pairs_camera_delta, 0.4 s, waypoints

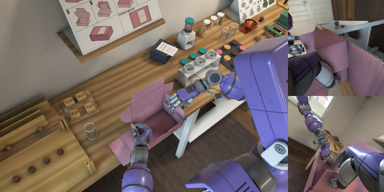R 158 59 1175, -37 65 66, -85 5 -53, 44, tips 16 17 124, 21 76 125, 4 76 125, -12 77 121. L -36 165 1214, -55 -34 77, -82 39 -41, 0, tips 14 -35 124, 21 -47 125, 3 -46 124, -12 -46 121. Base. Camera 1121, 2 -59 -81

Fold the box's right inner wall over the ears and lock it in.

R: position x=-24 y=+14 z=-9 rotation rx=-0.1 ry=-0.1 rz=-0.2 grip=-2 thumb thumb_x=-1 thumb_y=+3 thumb_z=+0 index index_x=-1 index_y=+0 index_z=+0 | L: position x=+0 y=+6 z=+6 rotation rx=+0.1 ry=-0.2 rz=+0.3 thumb thumb_x=+3 thumb_y=-38 thumb_z=-21 index index_x=-3 index_y=+27 index_z=-16 middle middle_x=+2 middle_y=+8 middle_z=-4 ring ring_x=+0 ring_y=+1 ring_z=-1 | base forward=+0 left=+0 turn_left=+0.0
